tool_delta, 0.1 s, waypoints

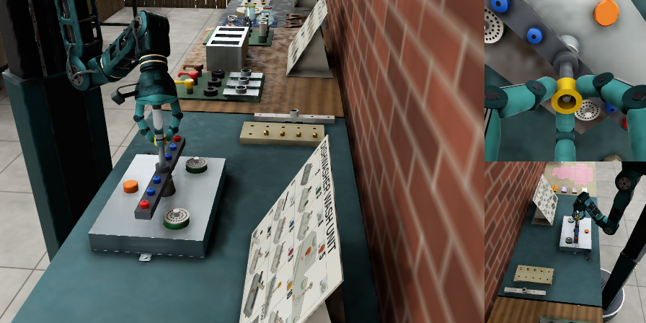R -190 506 1019, 0 100 0, -16 0 99, 22, tips 0 -17 152, 17 10 152, -17 10 152. Base. Camera 1504, 0 49 87, 100 0 0

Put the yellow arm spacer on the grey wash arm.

R500500502501500498485t500514493i479490489m520488488 B500500500
